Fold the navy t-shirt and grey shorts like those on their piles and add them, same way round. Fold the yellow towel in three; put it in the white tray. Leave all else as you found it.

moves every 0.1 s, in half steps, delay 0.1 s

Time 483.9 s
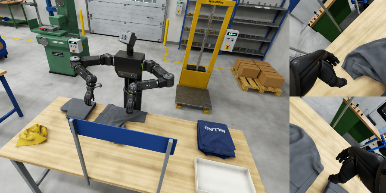C536 R403723528504598517479517404048t512509605i518569605m503570606r489570603l477572592e354665599 L483722510504599516522483596048t512491605i518430605m503430605r489430603l477429592e561665544

hold
hold
hold
hold
hold
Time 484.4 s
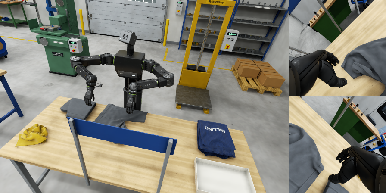C536 R402723527504598517479518404048t512509605i518569605m503570606r489570603l477572592e355665599 L483723509504598517522483596048t512491605i518430605m503430605r489430603l477429592e560665544

hold
hold
hold
hold
hold
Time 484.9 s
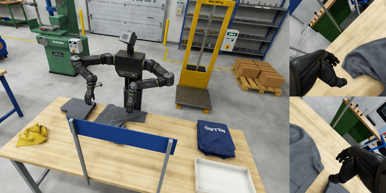C536 R402723527504598517479518404048t512509605i518569605m503570606r489570603l477572592e355665599 L483723509504599517522483596048t512491605i518430605m503430605r489430603l477429592e560665544

R502504496498502500500 L505504488498498500500e494496497
R505512488498506502500 L508512473498496500500e488490495
R508524475498510502500 L513524447496494500500e483492492
R511536465496512502500 L514536427496490502500
R512550457494516501500 L518548413494488501500
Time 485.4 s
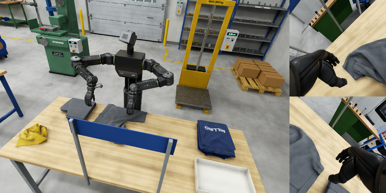C536 R403726524504599516475517405048t512509605i518569605m503570606r489570603l477572592e356667596 L484726503503599516519484597048t512491605i518430605m503430605r489430603l477429592e559664543

R514558455494518503500 L518558407494486501500
R514566455494518503500 L520566409492486501500
R514572457492520503500 L520572413492484501500
R512578459492520503500 L519578423492484501500
R511580463492520503500e540540455 L516582429490484499500
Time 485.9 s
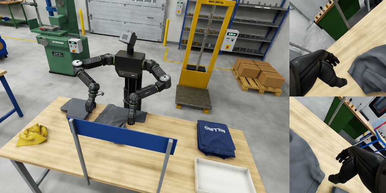C536 R406739515504599512463513408048t512509605i518569605m503570606r489570603l477572592e362673587 L488739485501599513510487599048t512491605i518430605m503430605r489430603l477429592e553672541

R509584465492520503500e542542457 L513586439490486499500
R509586469492520503500 L511588447490486501500
R509590471492518503500 L510590457492486501500
R508592475494518503500 L507592464494486501500
R508592479496516502500 L506592474494490499500
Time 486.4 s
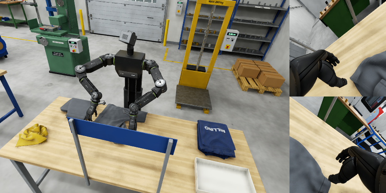C536 R407756508504600507451508413048t512509605i518569605m503570606r489570603l477572592e370682579 L490756474500600508501492600048t512491605i518430605m503430605r489430603l477429592e545682539

R506590482496514502500 L504590480496492500500
R505578488496510502500e540546481 L503578488496494500500
R505562494498508502500e533534485 L501562494
R502540498 L502540498
L502520502498498500500
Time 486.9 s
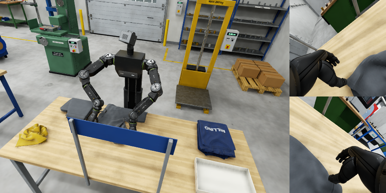C536 R408771505503600506445507417048t512509605i518569605m503570606r489570603l477572592e377691576 L490770471500600507497493600048t512491605i518430605m503430605r489430603l477429592e538691540

hold
hold
hold
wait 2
R502510504 L491512513500498502500
R501522506498500498500 L484524523500496502500
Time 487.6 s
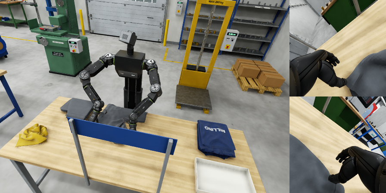C536 R408772505503600506445506417048t512509605i518569605m503570606r489570603l477572592e378691576 L490772471500600506496494600048t512491605i518430605m503430605r489430603l477429592e537692540

R503536506 L482536525500494502500
R502542504 L486542519498494500500
R502548504 L493548513
R500548502 L497548508
R500538504 L499538506
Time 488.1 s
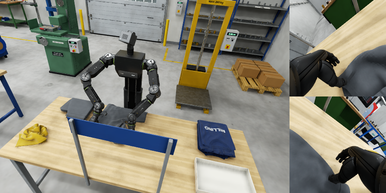C536 R408779505504600505445506417048t512509605i518569605m503570606r489570603l477572592e380696576 L487779474499600506493494600048t512491605i518430605m503430605r489430603l477429592e534697541

hold
hold
hold
R502498502
hold
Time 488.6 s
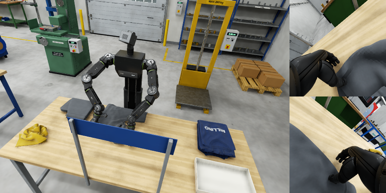C536 R408783505504600505445506417048t512509605i518569605m503570606r489570603l477572592e381698576 L487783474499600506493494600048t512491605i518430605m503430605r489430603l477429592e532699542

hold
R500500502 L502500502
R500502502 L502502502
R500506502 L502504502
R502506502 L500504504
R502506502 L500504504
R502506502 L500504504
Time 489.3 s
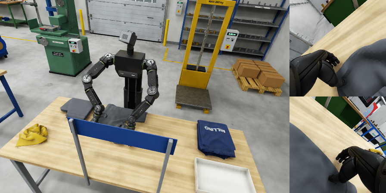C536 R408784505504600505445506417048t512509605i518569605m503570606r489570603l477572592e382699576 L487784474499600506493494600048t512491605i518430605m503430605r489430603l477429592e532700542

L500504504
R502506502 L500506504
L502506504
R502506504t500503500i500497500m500497500r500497500l500498500 L502506504t501497500i500503500m500503500r500503500l500502500
R500506504t501507499m500498499r500494500l500494500 L502504502t501495500i500502500m500501500r500506500l500506500
